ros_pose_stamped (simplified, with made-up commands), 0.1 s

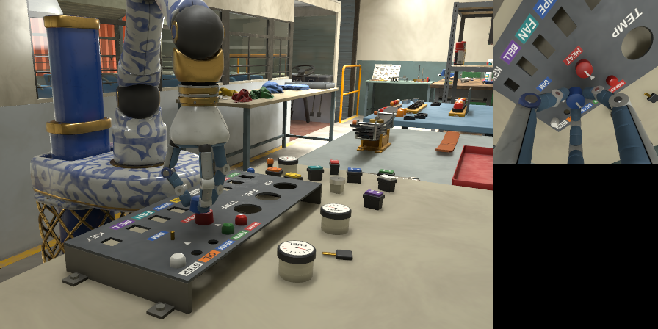R 472 -319 102, 0 0 -100, 96 29 0, 25, tips 0 -20 146, 18 10 146, -18 10 146. Base. Camera 847 -855 322, -46 85 -24, 88 48 1
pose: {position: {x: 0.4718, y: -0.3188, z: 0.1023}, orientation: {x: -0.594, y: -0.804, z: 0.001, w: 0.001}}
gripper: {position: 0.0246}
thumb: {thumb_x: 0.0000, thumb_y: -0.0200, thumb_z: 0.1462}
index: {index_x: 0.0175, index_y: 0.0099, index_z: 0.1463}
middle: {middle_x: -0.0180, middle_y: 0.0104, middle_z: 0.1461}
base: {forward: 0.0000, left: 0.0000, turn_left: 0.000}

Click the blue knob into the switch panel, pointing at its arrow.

pose: {position: {x: 0.4562, y: -0.3563, z: 0.0953}, orientation: {x: -0.545, y: -0.838, z: 0.005, w: -0.001}}
gripper: {position: 0.0099}
thumb: {thumb_x: 0.0000, thumb_y: -0.0127, thumb_z: 0.1432}
index: {index_x: 0.0073, index_y: 0.0038, index_z: 0.1414}
middle: {middle_x: -0.0087, middle_y: 0.0052, middle_z: 0.1420}
base: {forward: -0.0001, left: 0.0000, turn_left: -0.001}
